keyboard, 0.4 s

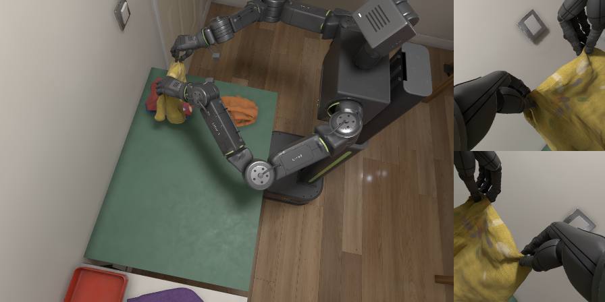R -126 853 690, -42 91 -5, -90 -42 -10, 0, tips 13 32 105, 18 44 106, 1 45 105, -11 39 102, -23 40 92. L -153 853 551, -37 91 20, 79 42 -44, 1, tips 13 -44 103, 17 -59 105, 4 -57 106, -10 -52 103, -23 -53 92. Base. Camera 1155, 6 93 36, 100 -7 0

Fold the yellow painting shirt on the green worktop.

R> a1 s5 x1 L> a1 f1 s5 x1 B 0 -1 0.0
